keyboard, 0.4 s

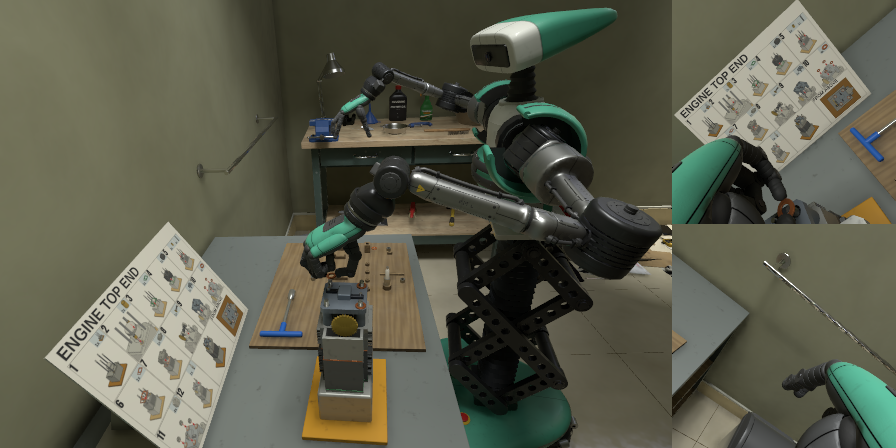R 42 325 1348, -1 100 -1, -100 -1 4, 96, tips 15 -13 123, 23 104 125, 6 106 125, -10 40 66, -22 39 59. L -25 392 572, 1 100 0, 100 -1 -10, 5, tips 17 -32 106, 19 -60 108, 7 -45 65, -10 -42 58, -21 -41 52. Base. Camera 646, -2 44 90, 100 4 0

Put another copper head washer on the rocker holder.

L> a2 f4 x3
